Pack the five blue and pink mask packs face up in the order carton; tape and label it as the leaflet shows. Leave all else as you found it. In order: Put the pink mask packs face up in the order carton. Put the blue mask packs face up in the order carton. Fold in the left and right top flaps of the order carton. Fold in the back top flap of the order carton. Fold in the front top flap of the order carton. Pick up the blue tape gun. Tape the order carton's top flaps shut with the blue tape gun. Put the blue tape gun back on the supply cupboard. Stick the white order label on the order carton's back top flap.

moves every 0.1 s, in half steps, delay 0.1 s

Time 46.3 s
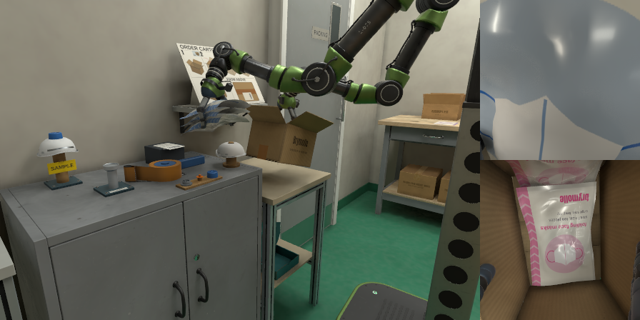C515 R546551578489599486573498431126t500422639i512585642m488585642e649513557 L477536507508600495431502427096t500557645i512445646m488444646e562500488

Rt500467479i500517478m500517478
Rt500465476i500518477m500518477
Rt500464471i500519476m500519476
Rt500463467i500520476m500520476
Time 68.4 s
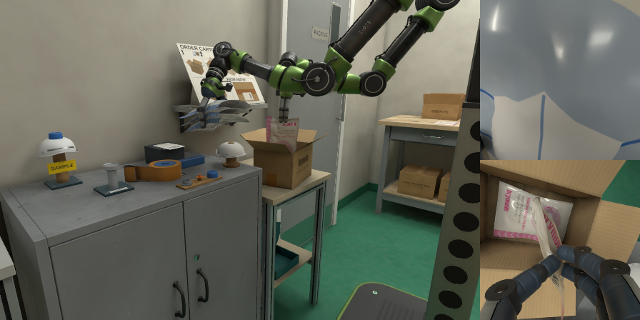C515 R545541572490597479477477405000t500492646i512505646m488505649e631504557 L477536507508600495431502427096t500557645i512445646m488444646e562500488

R471516451492510497500
R479512465493508498500
R488506478
hold
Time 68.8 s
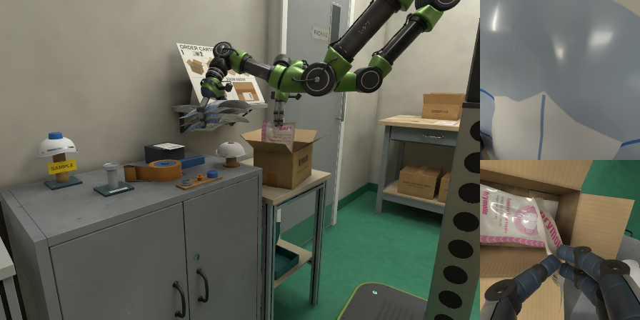C515 R539544564490597476471474408000t500491647i512505647m488505648e626500555 L477536507508600495431502427096t500557645i512445646m488444646e562500488

hold
hold
hold
hold
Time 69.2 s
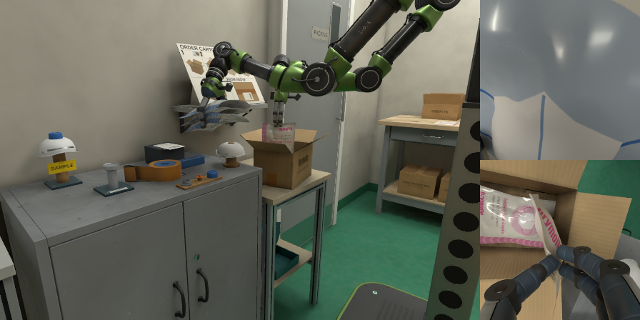C515 R539544563490596475471473408000t500491647i512505646m488505648e625499555 L477536507508600495431502427096t500557645i512445646m488444646e562500488

hold
hold
hold
hold
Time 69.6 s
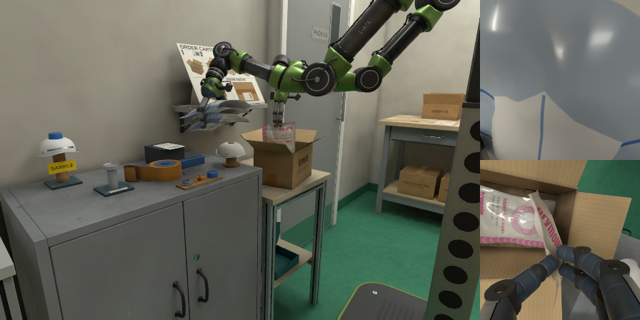C515 R539544563490596475471473408000t500491647i512505646m488505648e625499555 L477536507508600495431502427096t500557645i512445646m488444646e562500488

hold
hold
hold
hold
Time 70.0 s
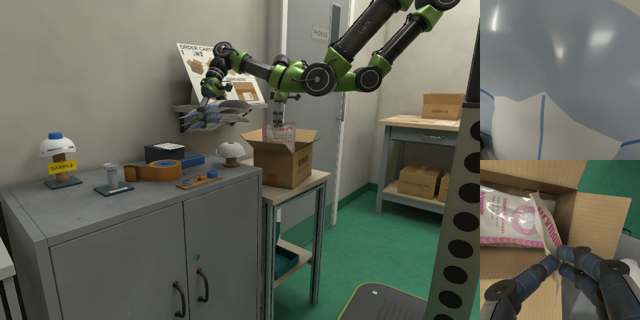C515 R539544563490596475471473408000t500491647i512505646m488505648e625499555 L477536507508600495431502427096t500557645i512445646m488444646e562500488

hold
hold
hold
hold
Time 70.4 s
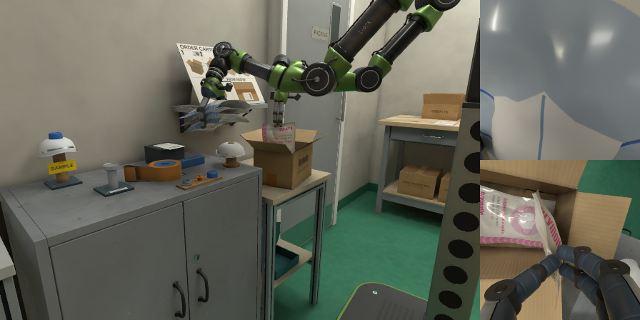C515 R539544563490596475471473408000t500491647i512505646m488505648e625499555 L477536507508600495431502427096t500557645i512445646m488444646e562500488

hold
hold
hold
hold
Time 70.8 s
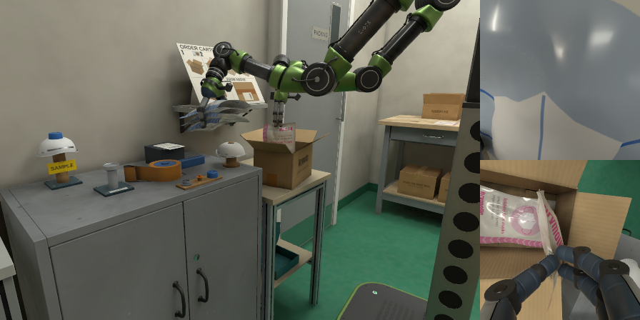C515 R539544563490596475471473408000t500490647i512504646m488504648e625499555 L477536507508600495431502427096t500557645i512445646m488444646e562500488

hold
hold
hold
hold
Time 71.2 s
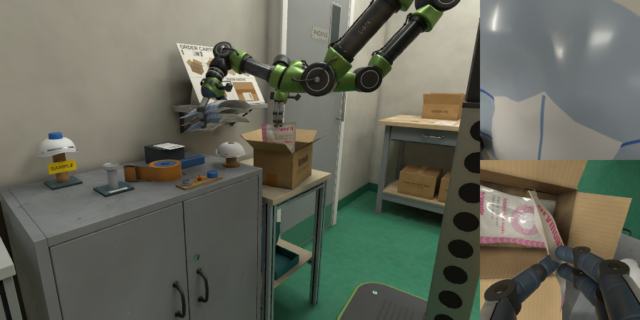C515 R539544563490596475471473408000t500490647i512504645m488503648e625499555 L477536507508600495431502427096t500557645i512445646m488444646e562500488

hold
hold
hold
hold
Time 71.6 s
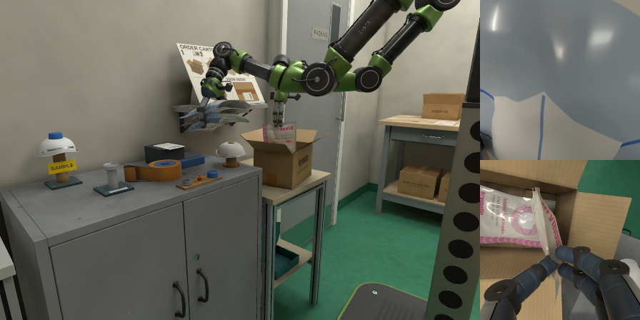C515 R539544563490596475471473408000t500490647i512504646m488504648e625499555 L477536507508600495431502427096t500557645i512445646m488444646e562500488

hold
hold
hold
hold
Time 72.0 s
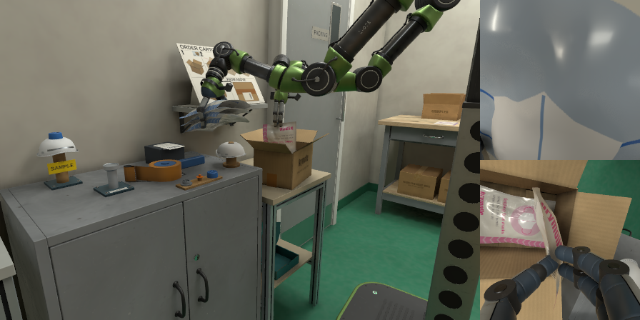C515 R539544563490596475471473408000t500490647i512504646m488505648e625499555 L477536507508600495431502427096t500557645i512445646m488444646e562500488

hold
hold
hold
hold
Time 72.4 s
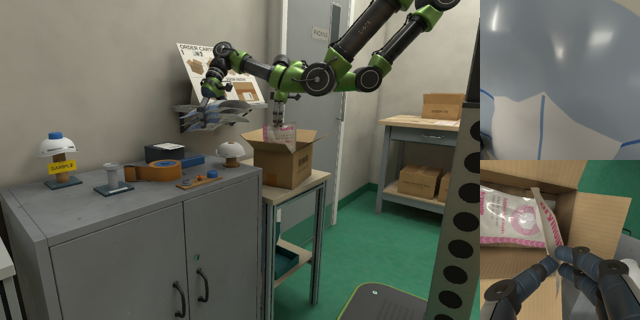C515 R539544563490596475471473408000t500490647i512503646m488505648e625499555 L477536507508600495431502427096t500557645i512445646m488444646e562500488

hold
hold
hold
hold
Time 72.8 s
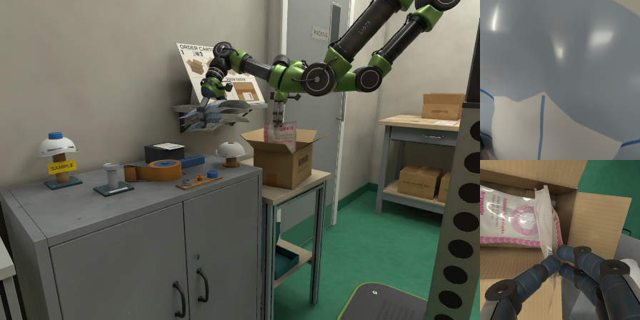C515 R539544563490596475471473408000t500492646i512505647m488505648e625499555 L477536507508600495431502427096t500557645i512445646m488444646e562500488

hold
hold
hold
hold
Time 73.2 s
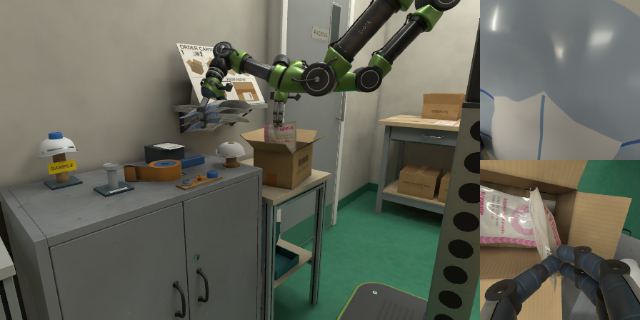C515 R539544563490596475471473408000t500492646i512505646m488506649e625499555 L477536507508600495431502427096t500557645i512445646m488444646e562500488

hold
hold
hold
hold
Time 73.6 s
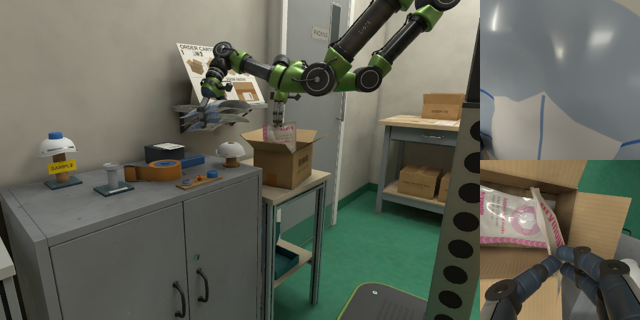C515 R539544563490596475471473408000t500492646i512505646m488506649e625499555 L477536507508600495431502427096t500557645i512445646m488444646e562500488

hold
hold
hold
hold
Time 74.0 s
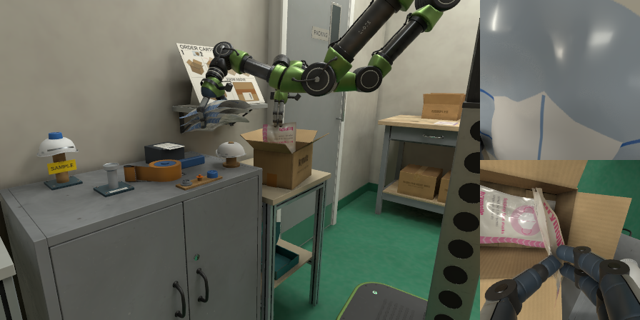C515 R539544563490596475471473408000t500493646i512505646m488506649e625499555 L477536507508600495431502427096t500557645i512445646m488444646e562500488

hold
hold
hold
hold
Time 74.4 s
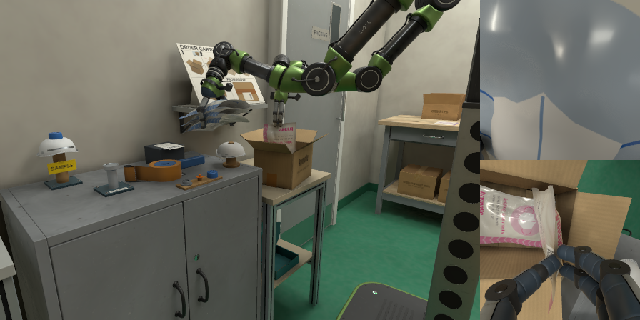C515 R539544563490596475471473408000t500492646i512505646m488505649e625499555 L477536507508600495431502427096t500557645i512445646m488444646e562500488

hold
hold
hold
hold
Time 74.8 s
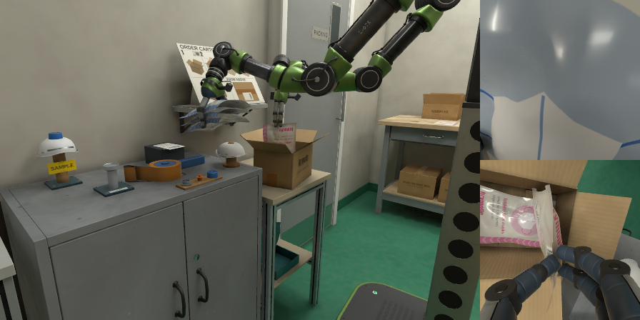C515 R539544563490596475471473408000t500492646i512505646m488504648e625499555 L477536507508600495431502427096t500557645i512445646m488444646e562500488

hold
hold
hold
hold
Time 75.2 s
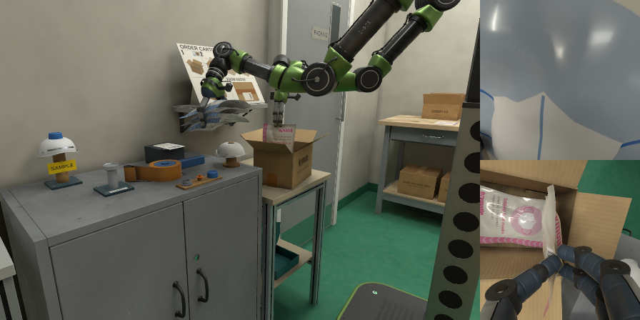C515 R539544563490596475471473408000t500493646i512506647m488505648e625499555 L477536507508600495431502427096t500557645i512445646m488444646e562500488

hold
hold
hold
hold
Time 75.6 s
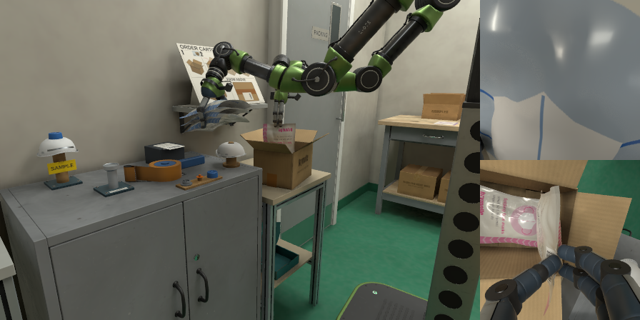C515 R539544563490596475471473408000t500492646i512506647m488505648e625499555 L477536507508600495431502427096t500557645i512445646m488444646e562500488

hold
hold
hold
hold
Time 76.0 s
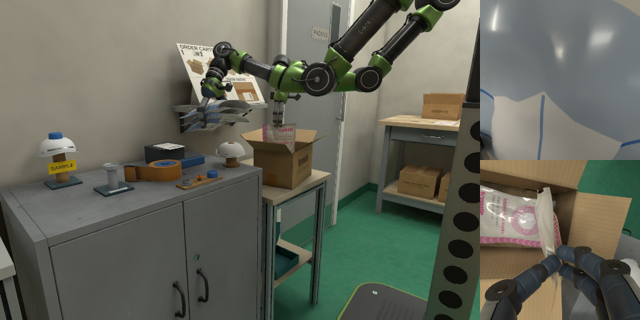C515 R539544563490596475471473408000t500492646i512505646m488504648e625499555 L477536507508600495431502427096t500557645i512445646m488444646e562500488

hold
hold
hold
hold
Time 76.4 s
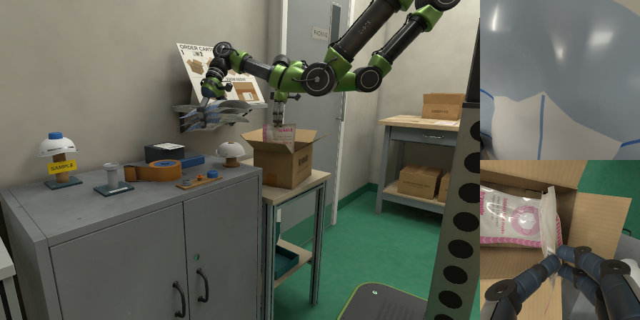C515 R539544563490596475471473408000t500492646i512505646m488504648e625499555 L477536507508600495431502427096t500557645i512445646m488444646e562500488

hold
hold
hold
hold
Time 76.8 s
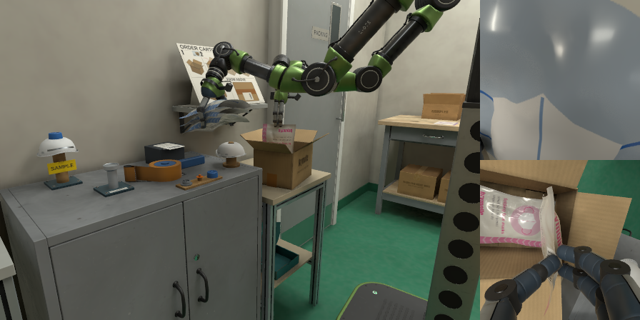C515 R539544563490596475471473408000t500492646i512505646m488504648e625499555 L477536507508600495431502427096t500557645i512445646m488444646e562500488

hold
hold
hold
hold
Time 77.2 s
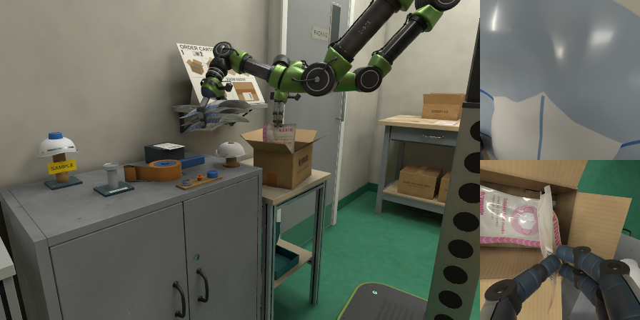C515 R539544563490596475471473408000t500492646i512505646m488505648e625499555 L477536507508600495431502427096t500557645i512445646m488444646e562500488

R502504496500506500500
R498512491501512499500
R494520484502520496500
R489524480503524497500
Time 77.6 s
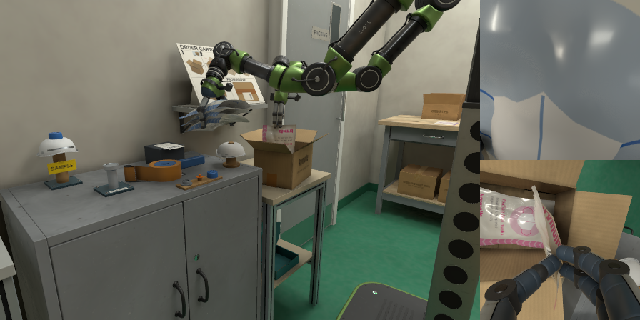C515 R538546562490597476467474409000t500493646i512505646m488506649e625499555 L477536507508600495431502427096t500557645i512445646m488444646e562500488

R488528478503526497500
R489532480503524497500
R494532484503520497500
R498532491503516497500
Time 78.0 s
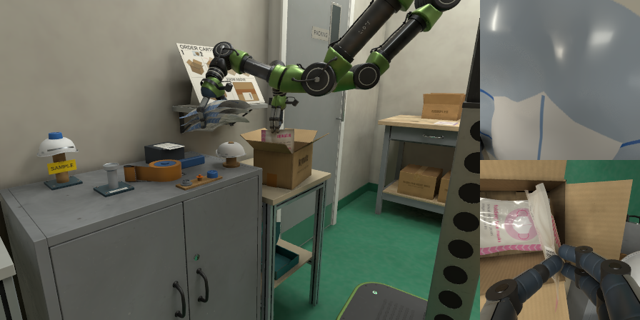C515 R536551559488597479455476414000t500494645i512507647m488507649e622496553 L477536507508600495431502427096t500557645i512445646m488444646e562500488

R506532503
R512530516501508499500
R521526529
R527524541
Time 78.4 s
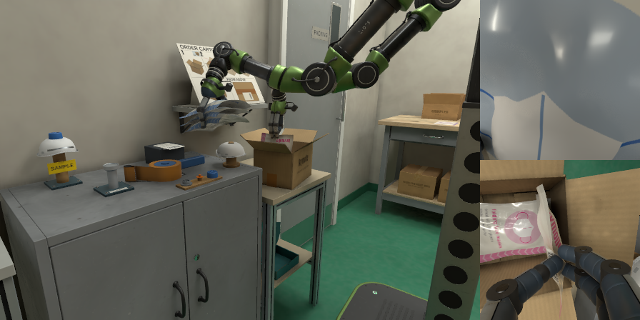C515 R536556560489598481449478417000t500495645i512506647m488506649e620495553 L477536507508600495431502427096t500557645i512445646m488444646e562500488

R532528547
R535532552
R536538554501498501500
R537544555503498500500
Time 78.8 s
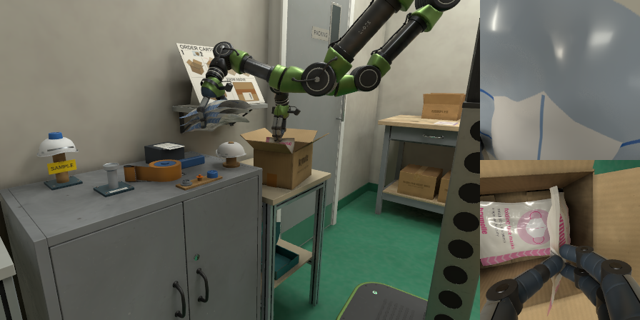C515 R541561567489598481448478417000t500494645i512508648m488506649e624498555 L477536507508600495431502427096t500557645i512445646m488444646e562500488

R536548554
R535554552504498499500
R533558551504496499500
R533560551504496499500
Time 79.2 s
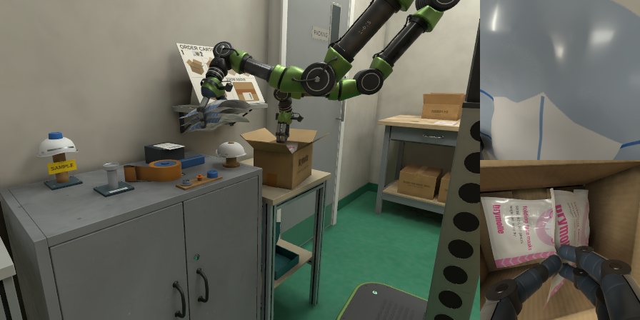C515 R546569576489598482449479416000t500493646i512507647m488504648e629502558 L477536507508600495431502427096t500557645i512445646m488444646e562500488

R533562548504496499500
R532562547506498497500
R529560544506498497500
R527556541
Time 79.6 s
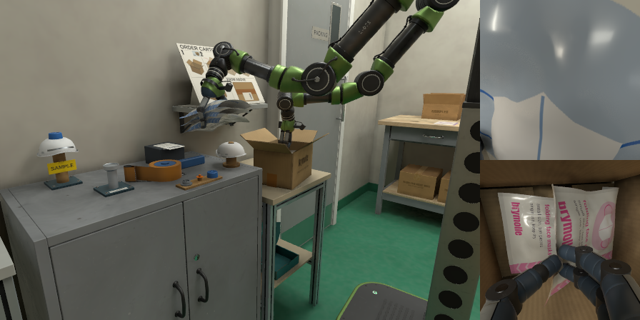C515 R551580584491598485451482415000t500493646i512507647m488505649e631503561 L477536507508600495431502427096t500557645i512445646m488444646e562500488

R525554539504498499500
R524550535
R520542531503496500500
R516532523m500491496
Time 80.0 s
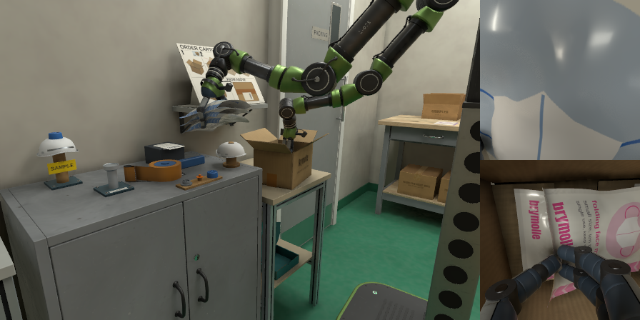C515 R555589590492599486451484414000t500491646i512505647m488504648e631502563 L477536507508600495431502427096t500557645i512445646m488444646e562500488

Rt500506497i500498498m500496497
R508508506500500500500t500496499i500504499m500504497
Rt500490500i500509499m500510498
Rt500489500i500510500m500511499
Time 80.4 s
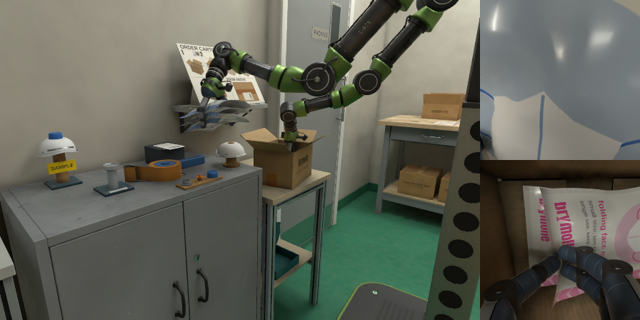C515 R556592592492599487452485413000t500491645i512508646m488508647e630502564 L477536507508600495431502427096t500557645i512445646m488444646e562500488

R503498500t500491500
Rt500496500m500504500
Rt500499500m500501500
Rt500501500
